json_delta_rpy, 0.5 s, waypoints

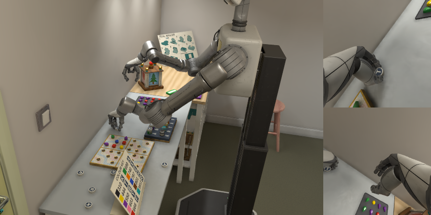R 639 -281 252, 0 0 -100, 100 0 0, 39, tips 14 23 134, 25 78 135, 7 78 136, -11 44 71. L 669 -66 18, 0 0 -100, -86 51 0, 23, tips 15 -30 134, 26 -69 136, 6 -68 135, -11 -44 68. Base. Camera 159 1407 990, 14 -87 -47, -98 -19 4

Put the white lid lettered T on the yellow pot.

{"right": {"position": {"x": -0.1, "y": 0.0, "z": 0.1}, "thumb": {"thumb_x": -0.3, "thumb_y": -0.3, "thumb_z": 0.0}, "index": {"index_x": 0.1, "index_y": 0.0, "index_z": 0.0}, "middle": {"middle_x": 0.0, "middle_y": 0.5, "middle_z": 0.0}, "ring": {"ring_x": 0.0, "ring_y": 0.0, "ring_z": 0.1}}, "left": {"position": {"x": -49.5, "y": -10.9, "z": 60.4}, "grip": 0.08, "thumb": {"thumb_x": 1.7, "thumb_y": -17.5, "thumb_z": -4.8}, "index": {"index_x": -1.7, "index_y": 11.1, "index_z": -3.2}, "middle": {"middle_x": 0.0, "middle_y": 6.7, "middle_z": -2.7}, "ring": {"ring_x": 0.0, "ring_y": -1.6, "ring_z": -6.1}}}
